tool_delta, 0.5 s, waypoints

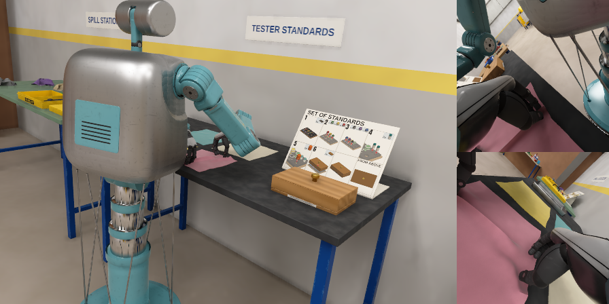R 3 533 1653, 0 100 0, -70 0 71, 40, tips 15 19 124, 21 73 125, 4 75 125. L -140 532 1506, 1 100 -1, -68 2 73, 0, tips 17 -35 123, 22 -49 124, 4 -45 125. Base. Camera 548, 2 30 95, 100 -8 0

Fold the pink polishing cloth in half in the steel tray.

R500501503500500500503t501507499i500502500m500502500 L500500501500500500501t501479492i498511494m501506496 B500500500
